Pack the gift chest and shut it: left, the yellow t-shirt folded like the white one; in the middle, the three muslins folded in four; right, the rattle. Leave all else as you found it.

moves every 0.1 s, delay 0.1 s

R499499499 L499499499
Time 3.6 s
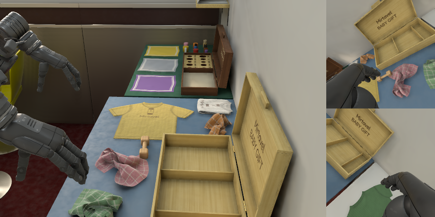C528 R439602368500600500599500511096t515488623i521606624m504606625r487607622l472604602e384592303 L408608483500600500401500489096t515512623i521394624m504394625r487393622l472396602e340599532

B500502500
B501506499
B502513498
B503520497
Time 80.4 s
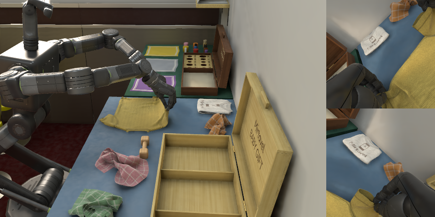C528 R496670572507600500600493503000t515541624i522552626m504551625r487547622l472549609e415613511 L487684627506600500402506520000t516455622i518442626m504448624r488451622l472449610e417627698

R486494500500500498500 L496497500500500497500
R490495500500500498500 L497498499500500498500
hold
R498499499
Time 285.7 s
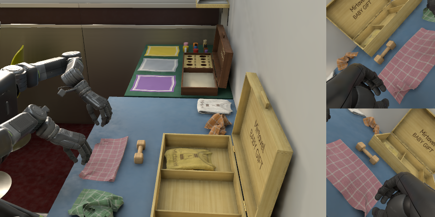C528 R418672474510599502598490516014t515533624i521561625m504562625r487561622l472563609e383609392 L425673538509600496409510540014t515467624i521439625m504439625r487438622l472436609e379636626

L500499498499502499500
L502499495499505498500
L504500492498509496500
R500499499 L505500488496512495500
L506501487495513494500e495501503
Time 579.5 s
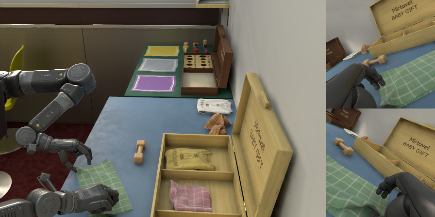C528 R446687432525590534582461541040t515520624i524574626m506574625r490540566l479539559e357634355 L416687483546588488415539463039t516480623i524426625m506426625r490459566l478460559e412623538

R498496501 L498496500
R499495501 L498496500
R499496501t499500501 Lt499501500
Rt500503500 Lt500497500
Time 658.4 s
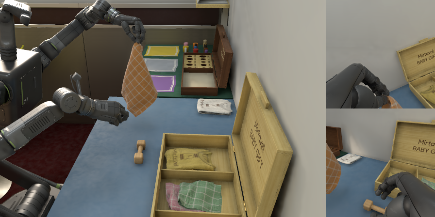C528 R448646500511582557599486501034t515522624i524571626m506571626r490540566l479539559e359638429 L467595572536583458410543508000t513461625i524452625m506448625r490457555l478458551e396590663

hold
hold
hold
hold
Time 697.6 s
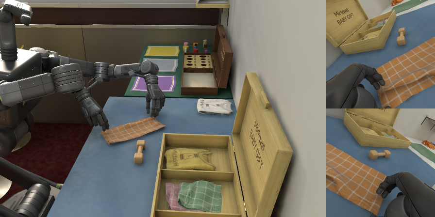C528 R425684551525597500553486416042t515518624i523575625m506575625r490540566l478539560e410608503 L478684579484596476453514587042t515482625i524425625m506425626r491459565l478461559e410659648

R495487506e495482506 L495485506501500500500
R496484504501500501500 L495483504502500500500
R497481502501500501500 L497482502
R499478500 L499478500501500501500
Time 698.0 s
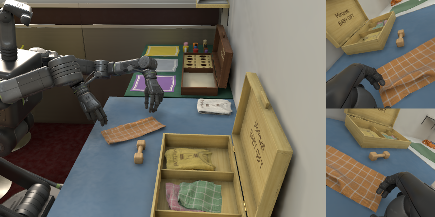C528 R423677553525597502553489416042t515518624i523575625m506575625r490540566l478539560e407601505 L476677582484596479453511587042t515482625i524425625m506425626r491459566l478461559e410655651

R500479498501500501500e492481495 L500478498501500501500
R501481496e490478496 L500480496
R501483495e491481495 L501482495
R500488496 L501488496
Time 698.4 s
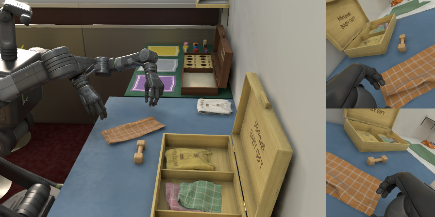C528 R424669552524597503553490416042t515518624i523575625m506575625r490540566l478539560e404593503 L476669581483596479453510587042t515482625i524425625m506425626r491459566l478461559e412651649

R501491497 L500491497
L499496498
hold
hold
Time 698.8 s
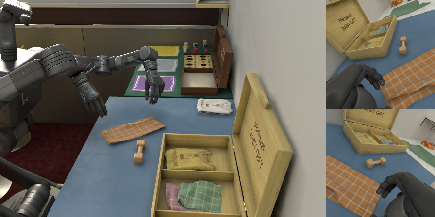C528 R424667552524597503553490416042t515518624i523575625m506575625r490540566l478539560e403591502 L477667581483596479453510587042t515482625i524425625m506425626r491459566l478461559e413650648

R499498496501499499500 L496499497499500499500
R499498492501497499500 L492501493497500498500
R500497487501495498500 L486503489494500496500
R501497483502493498500 L481505485491500495500
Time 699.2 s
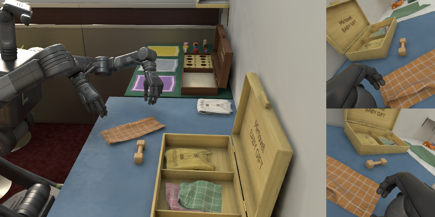C528 R425667549525597505556490418042t515518624i523575625m506575625r490540566l478539560e402591498 L474668578486596475453516587042t515482625i524425625m506425626r491459566l478461559e411653651

R503497479502491497500 L477507482490500495500
R504497476502489497500 L474508480490500495500
R504497474502488497500 L473509479491500495500
R505498474502488498500 L474509480494500497500
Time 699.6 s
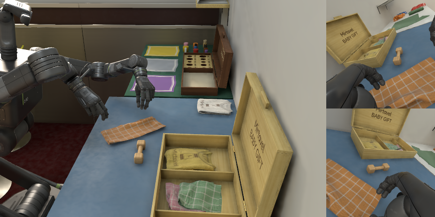C528 R427666540527595512567490427042t515518624i523575625m506575625r490540566l478539560e398590483 L464672570493592462455531584042t515482625i524425625m506425626r491459566l478461559e404663655

R506499475502488499500 L474509480497501498500
R506499474502487499500 L474508480
R507499474502486499500 L473508480499500500500
R507499474502486499500 L473508481e495506502
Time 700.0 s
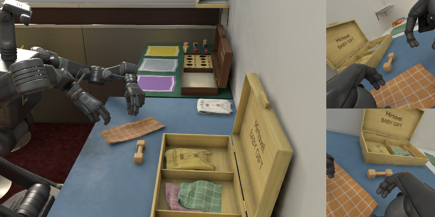C528 R429666531526595519579491439042t515518624i523575625m506575625r490540566l478539560e393592468 L455675562494591460456534583042t515482625i524425625m506425626r491459566l478461559e401667656

R508499475501486499500 L477510484
R508499477501485498500e468510462 L483512488
R508499482500487499500e473510469 L490514492
R506499487500490500500e480510478 L496514495
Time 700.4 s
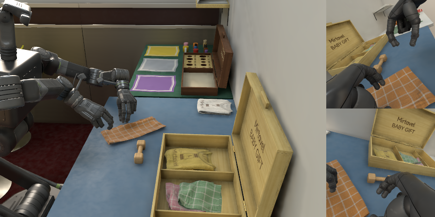C528 R433666521523594526590490457042t515518624i523575625m506575625r490540566l478539560e380596450 L447680556494591459456534583042t515482625i524425625m506425626r491459566l478461559e399670656

R505499491500492500500e486508486 L498513498
R504499494500495499500 L499509500
L499504501
R499499500500499500500
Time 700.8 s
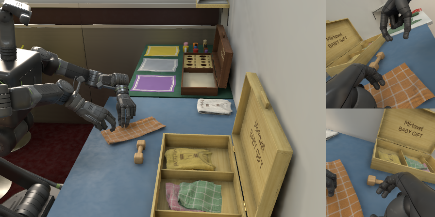C528 R435666517520594528593490466042t515518624i523575625m506575625r490540566l478539560e374600443 L446685555494591459456534583042t515482625i524425625m506425626r491459566l478461559e397673656

hold
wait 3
R499499501
R499499502 L500499501
hold
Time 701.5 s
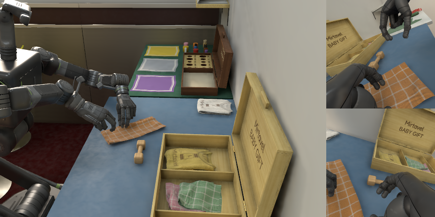C528 R435666518520594528594490466042t515518624i523575625m506575625r490540566l478539560e374600443 L446685555494591459456534583042t515482625i524425625m506425626r491459566l478461559e397673656

hold
hold
L500499501
L501499502
L503499503
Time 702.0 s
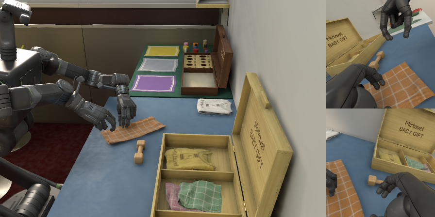C528 R435666518520594528594490466042t515518624i523575625m506575625r490540566l478539560e374600443 L447685555494591459456534583042t515482625i524425625m506425626r491459566l478461559e397673656

L504499503
L506499504
L507499504
L507499504
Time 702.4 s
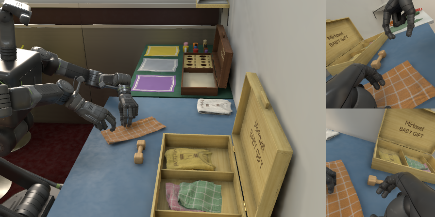C528 R435666518520594528594490466042t515518624i523575625m506575625r490540566l478539560e374600443 L449685557494591459456534583042t515482625i524425625m506425626r491459566l478461559e398672656

L507499504
L507499505
L507499505
L507499505
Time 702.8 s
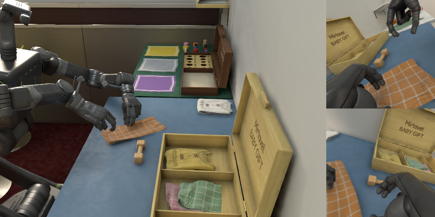C528 R435666518520594528594490466042t515518624i523575625m506575625r490540566l478539560e374600443 L453685559494591459456534583042t515482625i524425625m506425626r491459566l478461559e398672656

L508499505
L508499505
L507499504
L507499504
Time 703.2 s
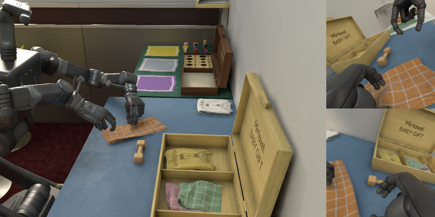C528 R435666518520594528594490466042t515518624i523575625m506575625r490540566l478539560e374600443 L456686561494591459456534583042t515482625i524425625m506425626r491459566l478461559e399671655

L507499505
L506499504
L505499503
L504499503
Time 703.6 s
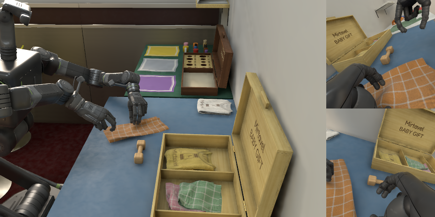C528 R435666518520594528594490466042t515518624i523575625m506575625r490540566l478539560e374600443 L459686562494591459456534583042t515482625i524425625m506425626r491459566l478461559e400671655

L502499502
L500499501
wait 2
L497498501
L495496503
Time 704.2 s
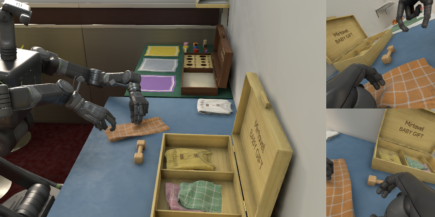C528 R435666518520594528594490466042t515518624i523575625m506575625r490540566l478539560e374600443 L460686563494591459456534583042t515482625i524425625m506425626r491459566l478461559e400671655

L492494505
L492492506500500501500
L496492508
L502491511
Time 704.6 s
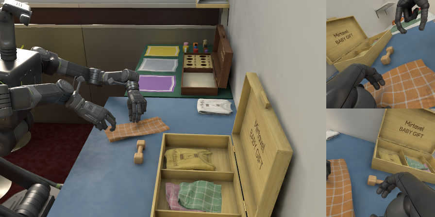C528 R435666518520594528594490466042t515518624i523575625m506575625r490540566l478539560e374600443 L457683565494591459455534583042t515482625i524425625m506425626r491459566l478461559e399670657

L508492513
L513493514
L514495515
L514496514500500499500
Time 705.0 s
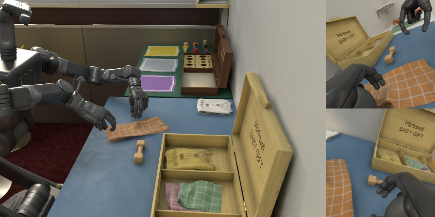C528 R435666518520594528594490466042t515518624i523575625m506575625r490540566l478539560e374600443 L461681569493591459455534583042t515482625i524425625m506425626r491459566l478461559e399668658

L513498512500499498500
L513499511500499497500
L514499511500498495500
L514499510499497492500
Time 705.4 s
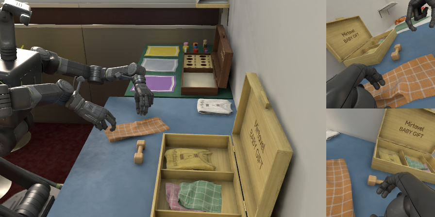C528 R435666518520594528594490466042t515518624i523575625m506575625r490540566l478539560e374600443 L467680575496591459455535582042t515482625i524425625m506425626r491459566l478461559e400667658

L512501509499497492500
L510502507499498492500
L508501505499498494500
L505500503499498496500
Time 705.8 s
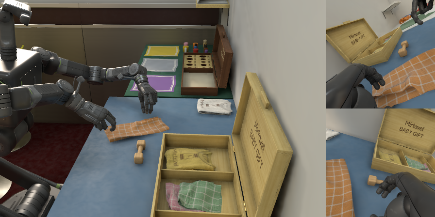C528 R435666518520594528594490466042t515518624i523575625m506575625r490540566l478539560e374600443 L473681579508590458457542580042t515482625i524425625m506425626r491459566l478461559e398669659

L502499502500499498500
hold
L499499500500500499500
hold
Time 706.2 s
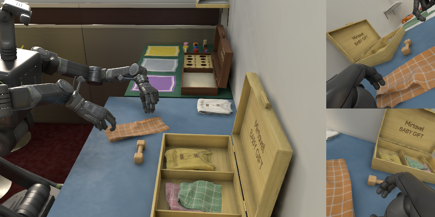C528 R435666518520594528594490466042t515518624i523575625m506575625r490540566l478539560e374600443 L475681580511590458457543579042t515482625i524425625m506425626r491459566l478461559e398669659

hold
R501499501500499500500t500497500i501503500m500503500 L498496500500499501500t500502500i500498500m500497500
R502499502500497500500t500491500i501508500m500509500 L497494500500497502500t500508500i500492500m500492500
R504499504501495500500t500491500i500508500m500509500 L495490500501494504500t500509500i500491500m500491500
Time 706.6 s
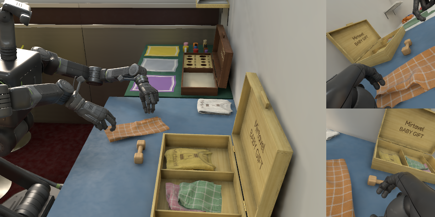C528 R436666518520594528594490467045t515517624i524577625m506577625r490540566l478539560e374600443 L474681580511590457456543579045t515483625i524424625m506423626r491459566l478461559e398669660

R506499505501494500500 L494487500501492505500
R509499506501492500500 L493484500501491506500
R510499507501491501500 L493483500501489507500
R510499508501491501500 L492484499501488507500e502488508
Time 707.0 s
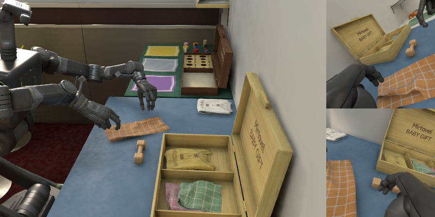C528 R439666521516594531597491477060t515509624i523584625m506585625r490540566l478539560e374601443 L472676580509591460444538573060t515491625i524416625m507416626r491459566l478461559e398665663

R510499508500491500500 L491487499501488507500
R510499508500491500500 L492491499500488507500
R510499507501492500500 L492494499500488507500
R511500507501493501500 L491496498501487507500
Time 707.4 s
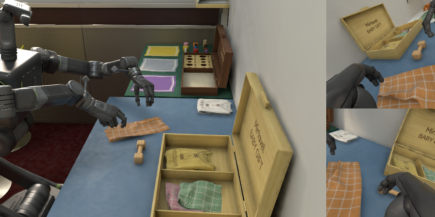C528 R443666524512594533599492488060t515509624i523584625m506585625r490540566l478539560e376601444 L469672579507592462430532564061t515491625i524416625m507416626r491459566l478461559e398662665

R511500507500494501500 L490498497501487507500
R511500507500494500500e508496508 L490499496500488507500
R511501506501495500500 L489499494500488507500
R512501506501495500500 L489499493500487507500
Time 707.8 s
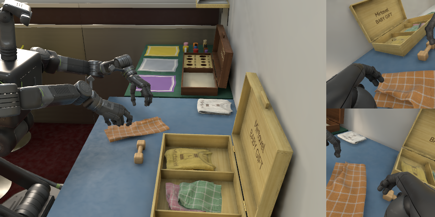C528 R448667527507594534600493499060t515509624i523584625m506585625r490540566l478539560e380600447 L465671578504593464415522548061t515491625i524416625m506416626r491459566l478461559e398662665

R512502505500495500500 L489499492500487507500
R511503506500495501500 L489499491499487507500
R510503506500496501500 L489498491499487507500
R511503507500495500500 L490499491500487506500
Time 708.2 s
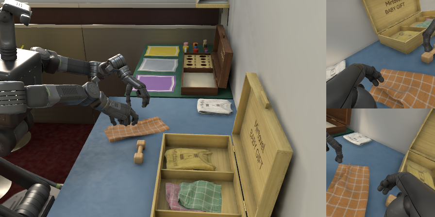C528 R452668529504594535600494505060t515509624i523584625m506585625r490540566l478539560e382600450 L461671575502593464407515533061t515491625i524416625m506416626r491459566l478461559e400662662

R511503507500495500500 L491499491500487505500
R511504507500494501500 L493499491500487504500
R510504508501494500500 L494498491501487503500
R511504509501493500500 L495499491501487502500
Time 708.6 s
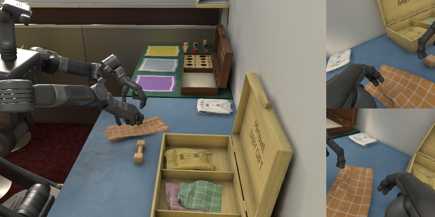C528 R458670533499594535599496514060t515509624i523584625m506585625r490540566l478539560e387601454 L458671571502593463401507512061t515491625i524416625m506416626r491459566l478461559e404663655

R510504511500491500500 L496500492501487501500
R511504513500488500500 L497501493500486500500
R511504516500486500500 L498503493500485500500
R510506516501485499500 L499507493500486500500e506503484
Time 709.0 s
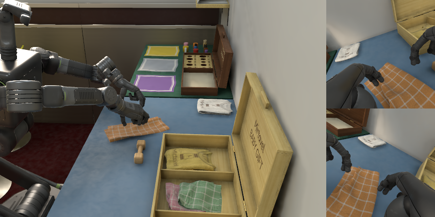C528 R463672538494593535596496529060t515509624i523584625m506585625r490540566l478539560e393605458 L457672568508593465401505491061t515491625i524416625m506416626r491459566l478461559e407665649

R508508516501485499500 L499510493500487500500e505504485
R505513512500488500500 L499514493500489500500
R501516509500492500500 L499516494500492500500
R499516506500495499500 L499516495500495500500
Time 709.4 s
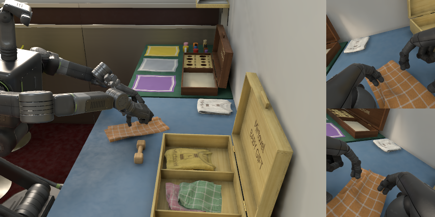C528 R466677544487593534589496546060t515509624i523584625m506585625r490540566l478539560e398616461 L457677565514593467404505474061t515491625i524416625m506416626r491459566l478461559e408668643

R499512503500497499500e503507503 L498514497
R499507501e502502503 L498507498500499500500
Re501502501 L499501500
hold
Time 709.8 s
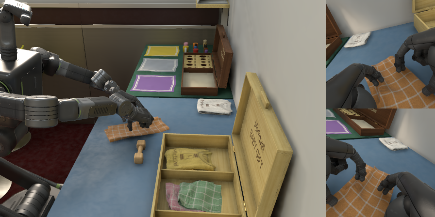C528 R466682545486593533587495549060t515509624i523584625m506585625r490540566l478539560e399617462 L457681563515593467405505470061t515491625i524416625m506416626r491459566l478461559e407669642

hold
R499499501
R499501501 L499499501
R498504500 L499500502
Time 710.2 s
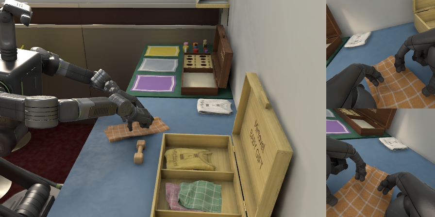C528 R466682545486593533587495549060t515509624i523584625m506585625r490540566l478539560e399618462 L457682563515593467405505470061t515491625i524416625m506416626r491459566l478461559e407670642

R499506500 L499501503
R499507500 L498501503
R499508501 L498501503
R498508501 L498501503
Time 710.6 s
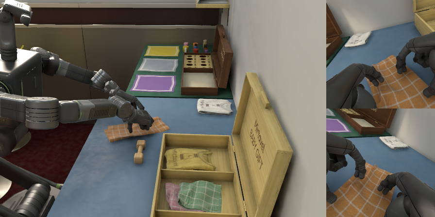C528 R466685545486593533587495549060t515509624i523584625m506585625r490540566l478539560e399619462 L457682564515593467405505470061t515491625i524416625m506416626r491459566l478461559e407670643

R498506500 L498500503
R499504500
R499503500 L499499502
hold
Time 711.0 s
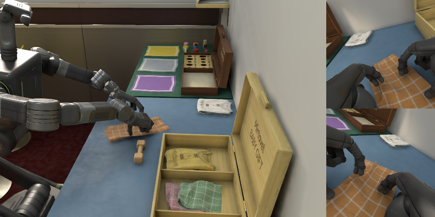C528 R465688545486593533587495549060t515509624i523584625m506585625r490540566l478539560e399621462 L456683565515593467405505470061t515491625i524416625m506416626r491459566l478461559e406670644

hold
L499499500
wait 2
R499500500
R499501500
R499502500
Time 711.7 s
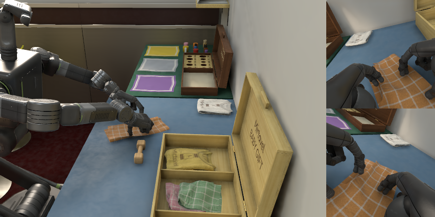C528 R465688545486593533587495549060t515509624i523584625m506585625r490540566l478539560e399621462 L457683566515593467405505470061t515491625i524416625m506416626r491459566l478461559e406670644

R499503500
hold
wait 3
Rt499501500 L499500499
L500501499499500499500
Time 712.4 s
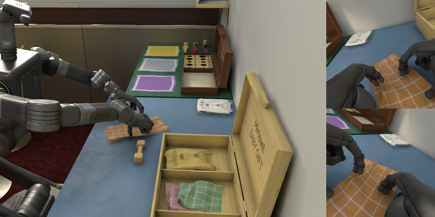C528 R466689545486593533587495549061t516509624i523584625m507584625r490540566l478539560e400621462 L456683566515593467405505470061t515491625i524416625m506416626r491459566l478461559e406670644

L500502498
L500503498499500500500
L500503498498500500500
L500503498
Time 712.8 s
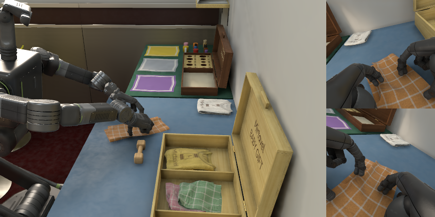C528 R466689545486593533587495549061t516509624i523584625m507584625r490540566l478539560e400621462 L457685564515593465405505470061t515491625i524416625m506416626r491459566l478461559e405672644

Rt498501500m499500500 L501503498499500499500
L501503497499500499500
Rt498502501 L501502497
Rm499500501 L501502496499500500500
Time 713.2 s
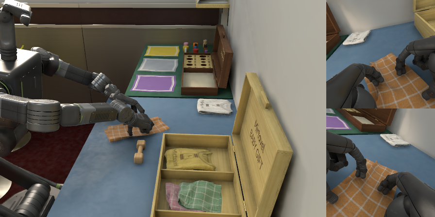C528 R465689545486593533587495549061t515509624i523584625m506584625r490540566l478539560e400621462 L457686563516592464405505470061t515491625i524416625m506416626r491459566l478461559e404673644

L501502496
L500502497499500499500
Rt499500500i500499501m500499500 L500501498
R498503500t500504499i500496500m500497499r500500499l501501499 L500500499499500500500
